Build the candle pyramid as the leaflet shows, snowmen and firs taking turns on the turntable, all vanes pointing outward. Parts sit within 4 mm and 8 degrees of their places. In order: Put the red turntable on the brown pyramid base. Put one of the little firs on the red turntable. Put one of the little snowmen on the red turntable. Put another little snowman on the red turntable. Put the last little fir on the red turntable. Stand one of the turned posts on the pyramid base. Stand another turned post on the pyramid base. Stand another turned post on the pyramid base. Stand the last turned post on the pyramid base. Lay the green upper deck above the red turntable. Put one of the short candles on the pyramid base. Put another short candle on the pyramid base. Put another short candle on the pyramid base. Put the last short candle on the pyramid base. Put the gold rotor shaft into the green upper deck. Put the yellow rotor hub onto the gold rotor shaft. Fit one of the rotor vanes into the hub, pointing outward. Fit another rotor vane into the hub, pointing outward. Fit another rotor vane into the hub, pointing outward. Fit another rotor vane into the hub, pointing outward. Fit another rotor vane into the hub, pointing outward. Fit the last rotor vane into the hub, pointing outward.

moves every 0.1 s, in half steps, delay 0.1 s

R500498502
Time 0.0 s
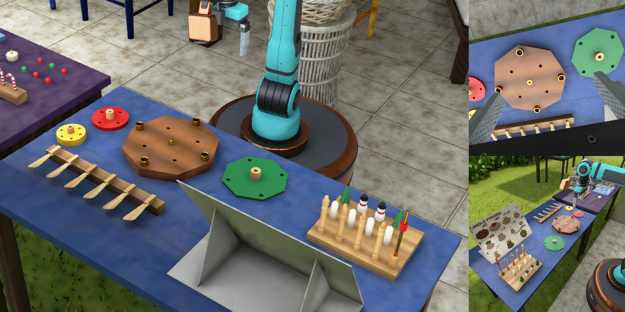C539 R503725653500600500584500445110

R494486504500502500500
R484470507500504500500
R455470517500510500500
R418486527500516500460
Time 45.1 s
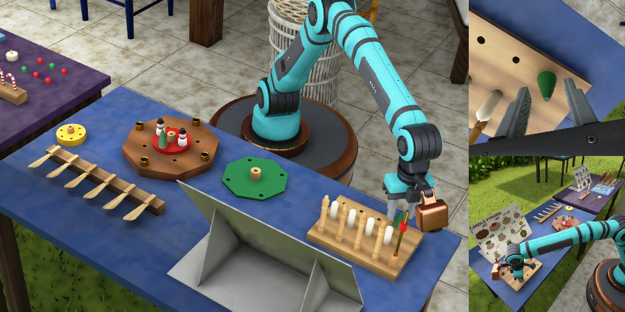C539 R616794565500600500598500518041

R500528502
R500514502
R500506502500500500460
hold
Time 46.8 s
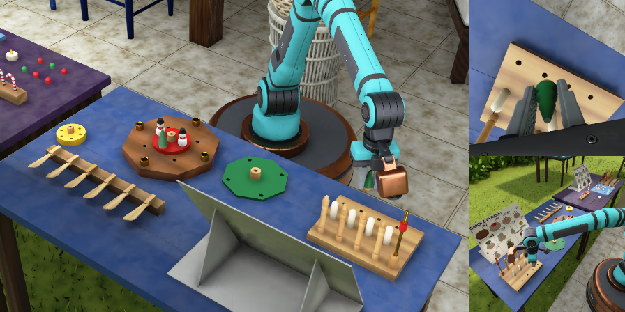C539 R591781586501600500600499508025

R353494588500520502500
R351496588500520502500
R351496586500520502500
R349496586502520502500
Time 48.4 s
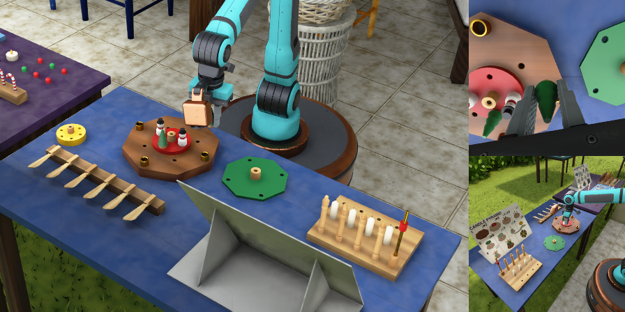C539 R492778640501600499593499462025

R409556549502512502500
R444552531
R473534515
R490516505500502502500
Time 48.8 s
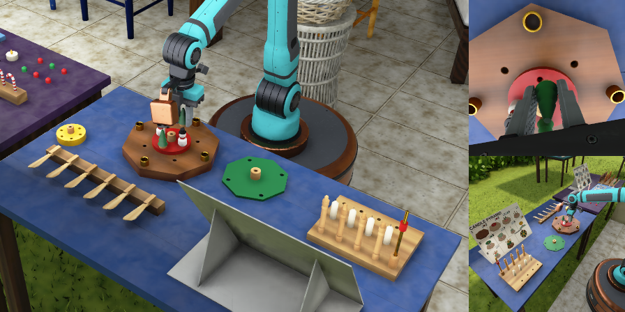C539 R475787650501600500589499455025

hold
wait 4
R502498500
hold
hold
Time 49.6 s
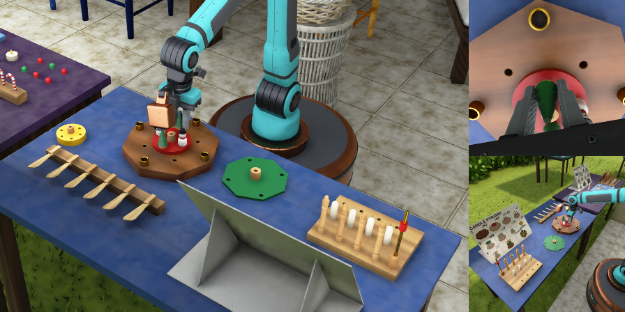C539 R474789650500600500589500454025

R502498500
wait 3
R500504500
R498510500498500498500
R498516500
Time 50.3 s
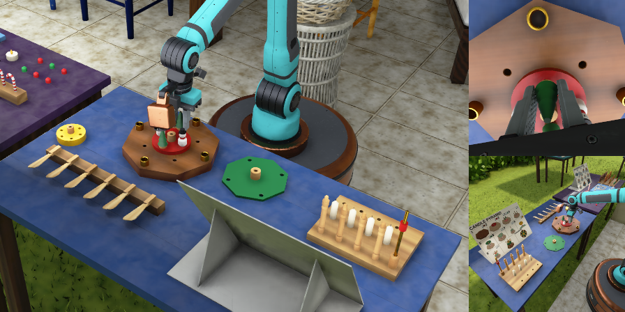C539 R474790650500600500589500454025

R500518502
R500518502
R502516502
R500510500
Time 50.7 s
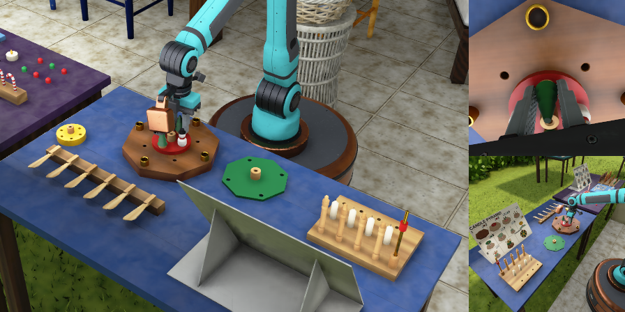C539 R474793650501600499589499454025

hold
hold
hold
R502498502500500500511
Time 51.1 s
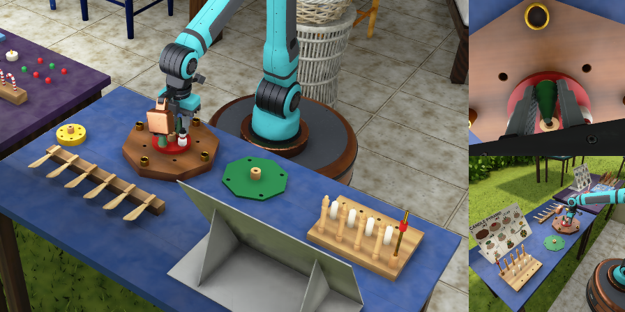C539 R474794650501600499589499454025

hold
hold
hold
R500494500
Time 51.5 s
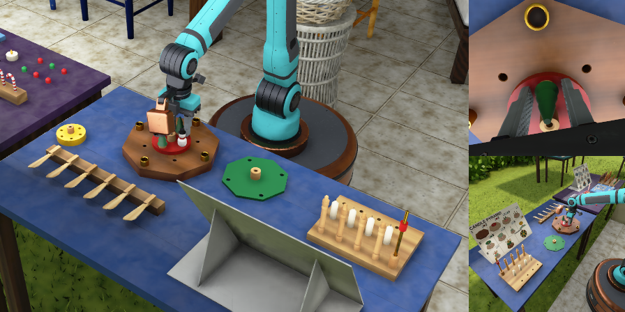C539 R474794650501600499589499454036

R500470500
R502438500
R504396500
R508368494500498500500
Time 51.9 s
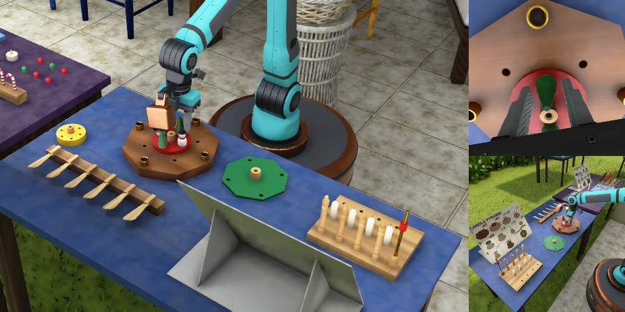C539 R474788649501600499589499454036

R521360483500496500500
R536372466500494500500
R563404441500492500500
R589436417500488500497
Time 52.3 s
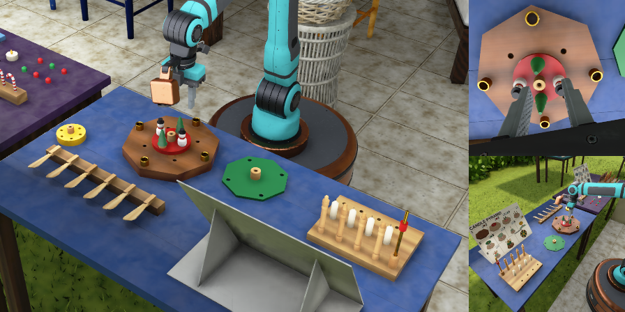C539 R477766646501600499590499456036

R608466398500484500500
R618482388500482500500
R623492385500480500500
R625496383500480500500
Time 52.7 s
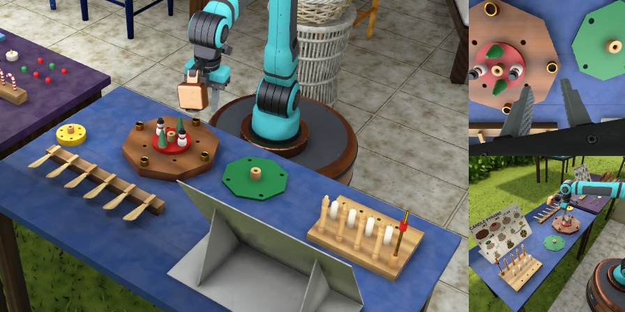C539 R495759629500600500594500465033

R625498383500480498500
R623500383498480498500
R623500383498478498500
R623500383498478500500
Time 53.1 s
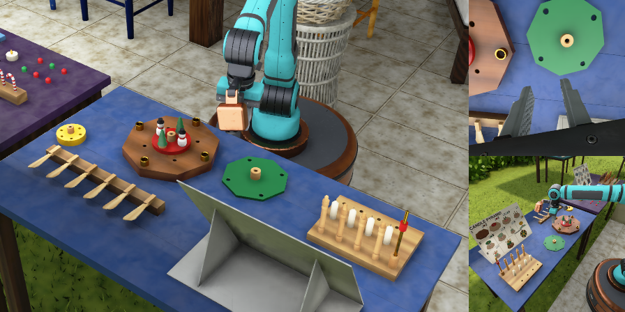C539 R519759606500600500598500478033

R623500383500478500500
R623500385500478500500
R623500385500480498500
R623500385498480498500
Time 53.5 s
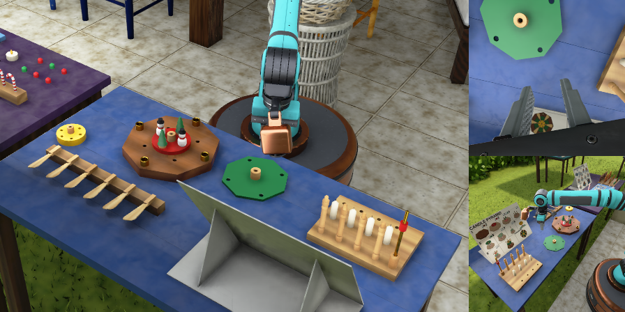C539 R537759588499600501599501489033

R621502385498480498500
R619506386498482498500
R606514400498484500500
R587524417500488500500
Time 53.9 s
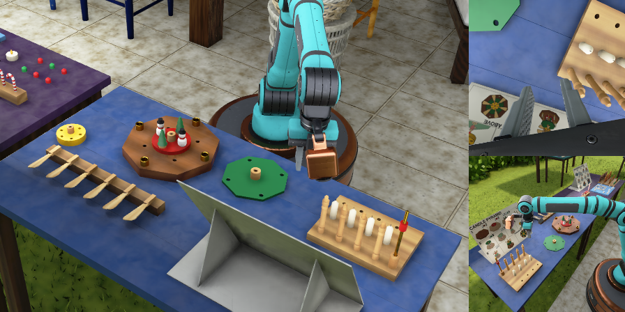C539 R560760567499600500600501502033

R557536447
R532542472500496498500
R513532491
hold
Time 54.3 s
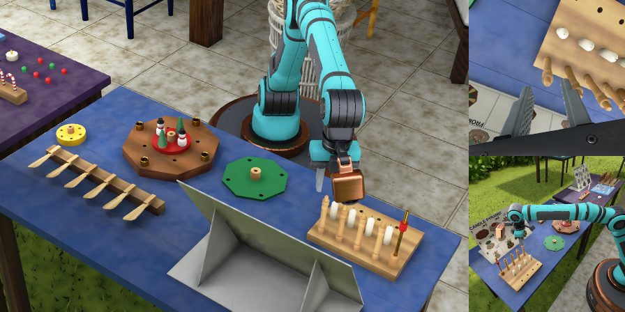C539 R567766559499600501600501505033

hold
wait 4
R498496504
hold
hold
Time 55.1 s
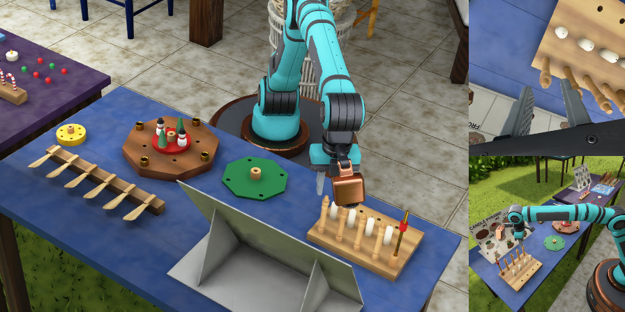C539 R567768559500600500600500505033

hold
hold
R498516502
R498536502
R498556502
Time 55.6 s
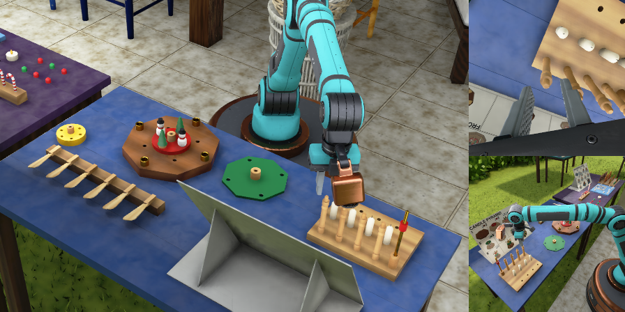C539 R567769559500600500600500505033

R500560502498500500500
R500552504
R500538504
R500522502
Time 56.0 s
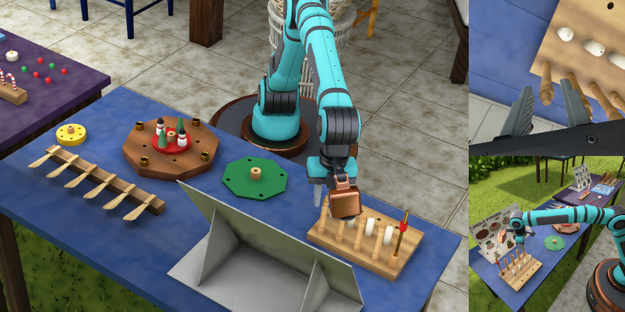C539 R567778559500600500600500505033

R500508502500500500467
hold
hold
hold
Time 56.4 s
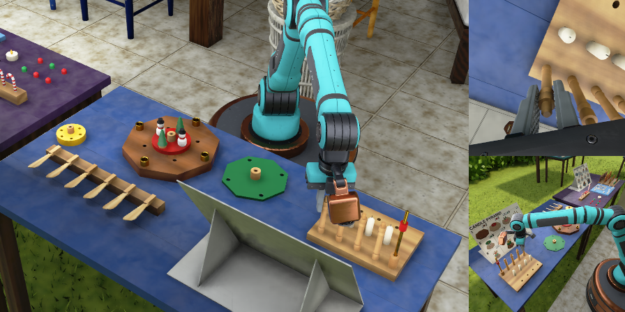C539 R567781559500600500600500505016

R500494502
R500476502
R496454506
R485428521
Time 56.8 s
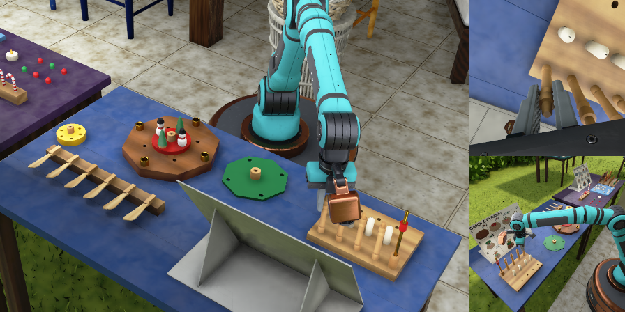C539 R567780559500600500600500505016

R468412542
R442414575
R420430602
R403452621
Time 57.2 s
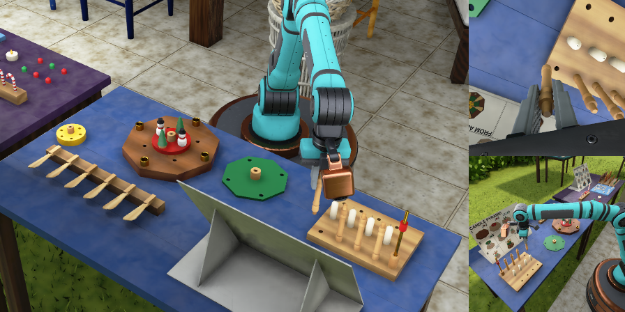C539 R561767567500600500600500505016

R397470630
R392484632
R394490634
R394494634
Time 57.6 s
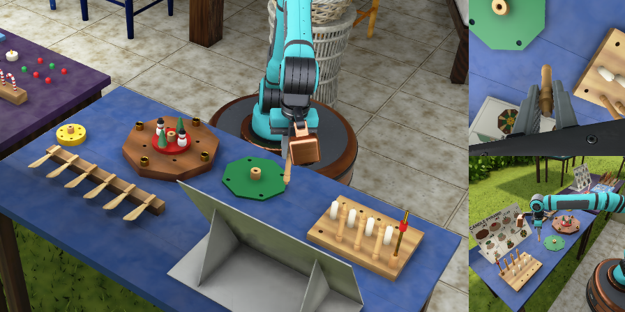C539 R543762588500600499600500505016

R394496634
R392496634
R392496636
R392494634
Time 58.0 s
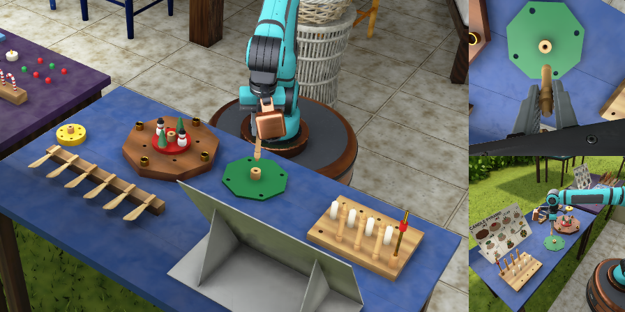C539 R525762611500600499600500505016

R392494634
R390494632
R389494630
R383492626
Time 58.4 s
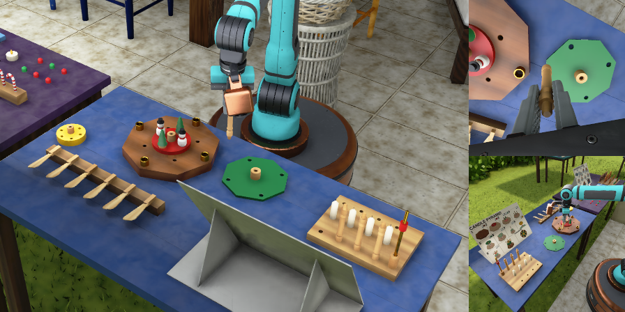C539 R506761633501600499600500505016

R379494619
R372502611
R366514599
R368538573
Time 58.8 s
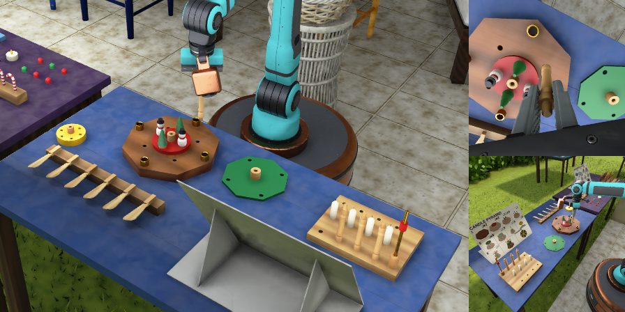C539 R486761653501600499600499505016

R379558547
R409566523
R441558509
R472534500
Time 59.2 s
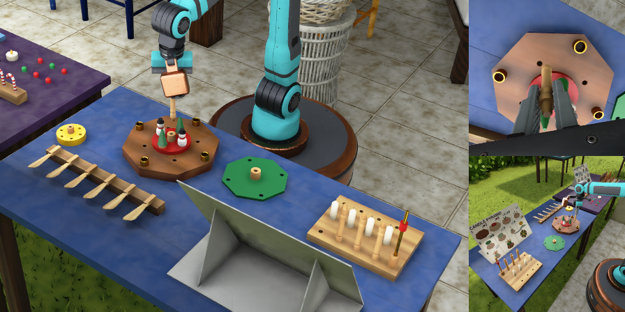C539 R467771661501600500600499505016

hold
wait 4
R502498500
R504500500
hold
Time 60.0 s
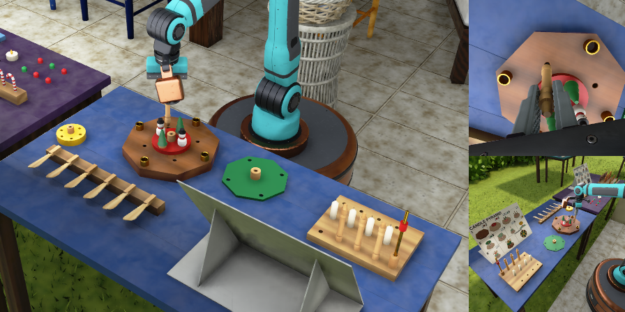C539 R464774661500600500600500505016

R502498500
hold
hold
hold
R502506502
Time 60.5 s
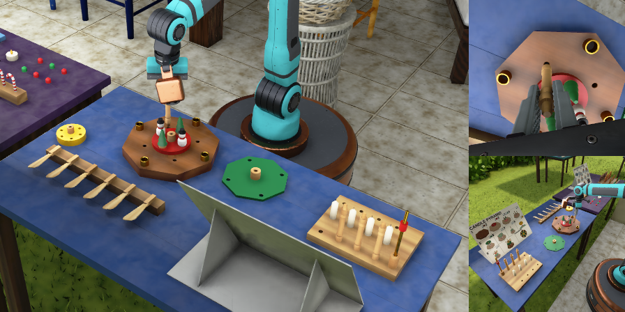C539 R464774660500600500600500505016

R502514502
R502520502
R502522502
R500520500
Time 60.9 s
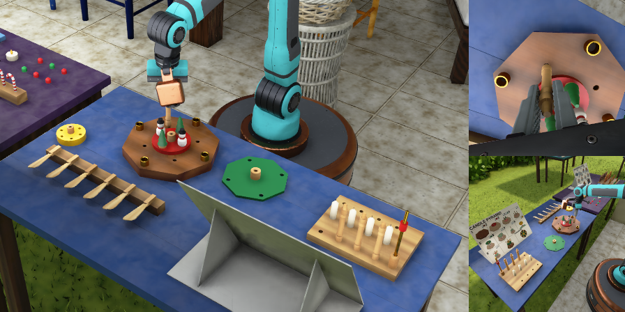C539 R464777661500600500600500505016

R500518500
hold
R502504502
R502502502
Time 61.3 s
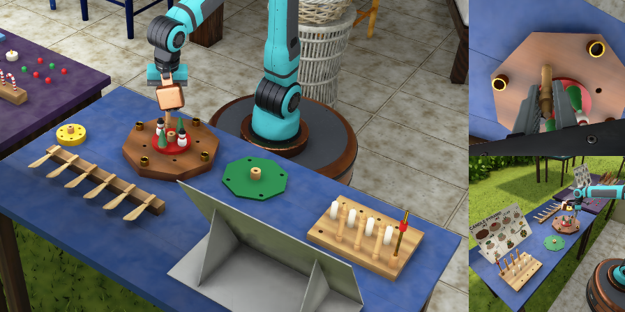C539 R464780660500600500600500505016

hold
hold
R502502502500500498511
hold
hold
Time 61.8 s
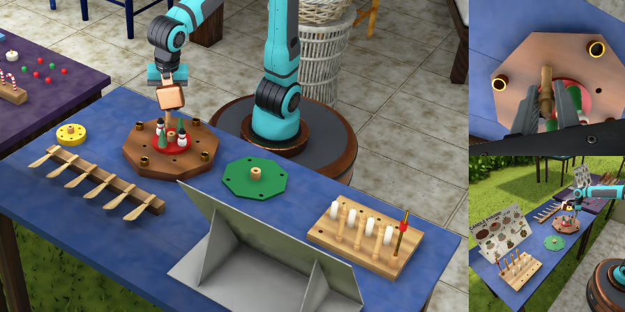C539 R464780660500600500600500505027

hold
R502482502
R502458500
R508428494
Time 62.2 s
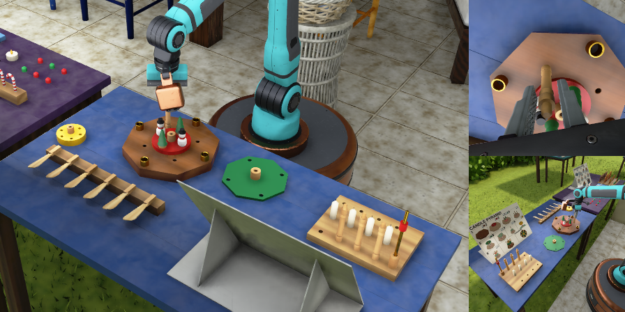C539 R464779661501600500600499505027

R517404485
R540404464
R568424438
R593452413500500500507
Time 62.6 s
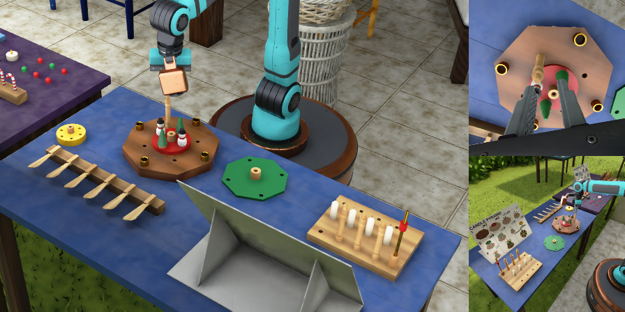C539 R468764657501600500600499505027

R610474396
R618486390
R623492387
R623498385
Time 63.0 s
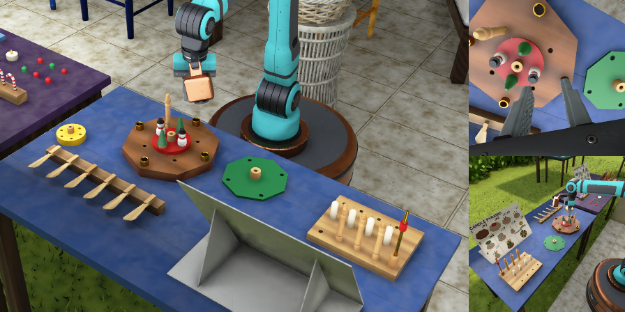C539 R486760640500600500600500505034

R623498385
R623500385
R625498387
R625498385
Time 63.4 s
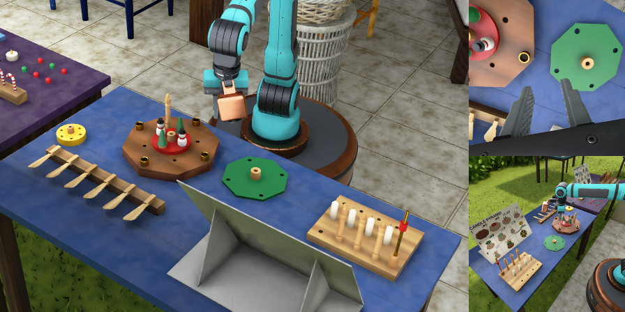C539 R507759620500600500600500505034

R623498385
R621500385
R621500387
R623500387
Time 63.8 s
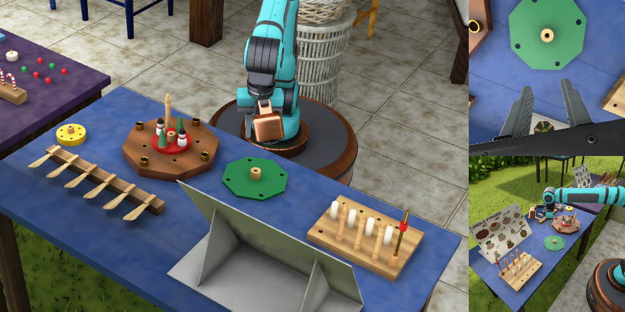C539 R528759600500600500600500505034

R623498387
R623500385
R621500385
R621500387500500500500
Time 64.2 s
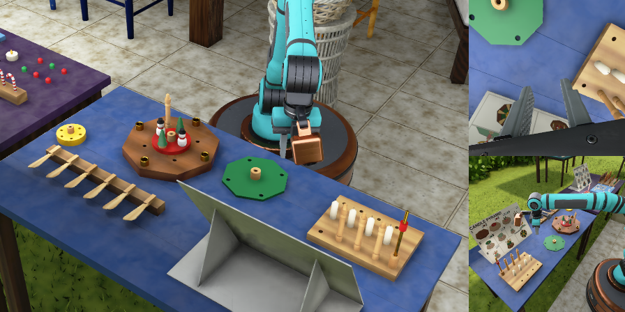C539 R549759580500600500600500505034

R621502387
R614508392
R600520401
R576530422
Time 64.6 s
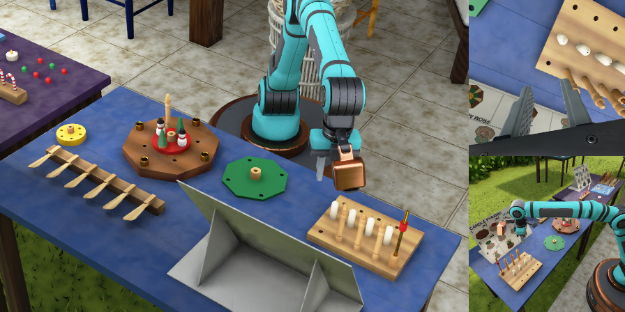C539 R571761559499600500600501505034

R547540449
R522534473
R506520492
hold
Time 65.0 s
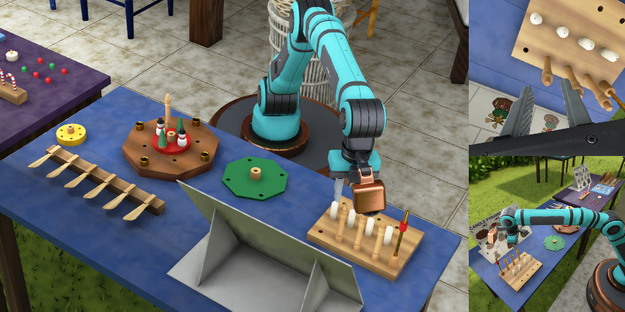C539 R577767552500600500600500505034

R500500502
hold
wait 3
R498496504
hold
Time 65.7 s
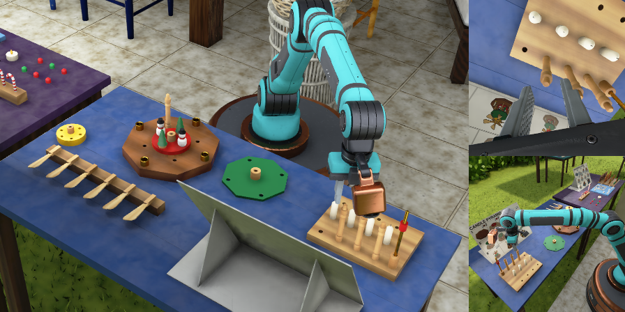C539 R577768552500600500600500505034

hold
hold
R500516504
R500536504
R500556504
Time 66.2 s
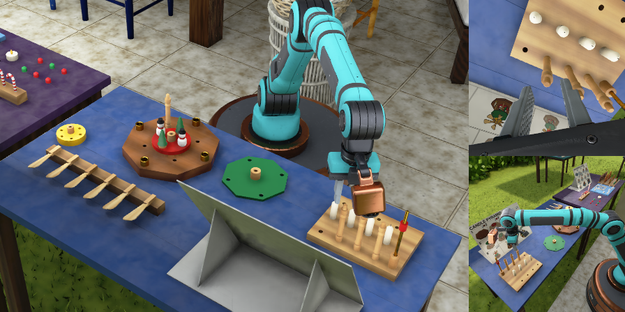C539 R577768552500600500600500505034

R500560504
R498552504
R498540504
R498522502
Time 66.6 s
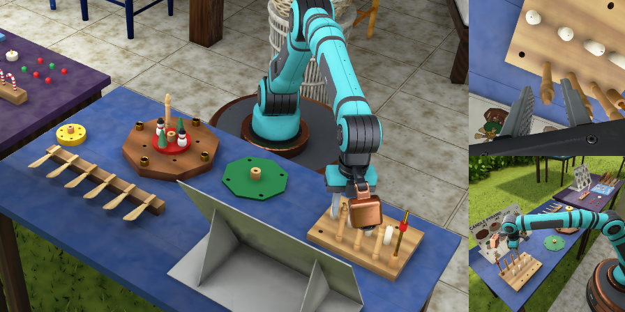C539 R577779552500600500600500505034

R500508502498500500466
hold
hold
hold
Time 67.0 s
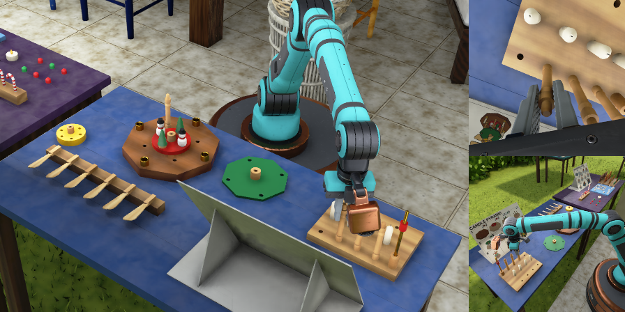C539 R577781552500600500600500505016

R500494502
R500478502
R498456504
R483430513
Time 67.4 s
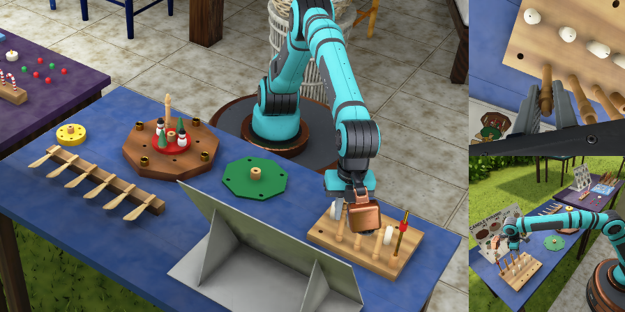C539 R577780552500600500600500505016

R460412526
R425414546
R394426564
R373452577
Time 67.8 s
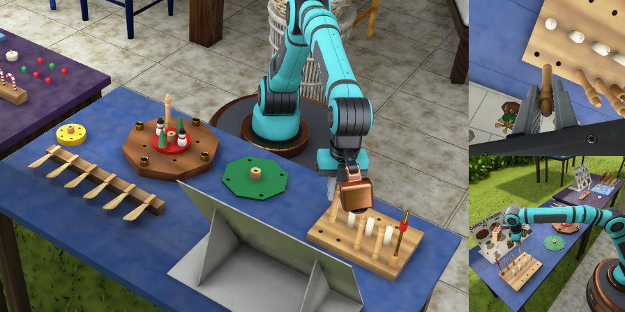C539 R569767556500600499600500505016

R363470582
R361484584
R359490584
R359494584
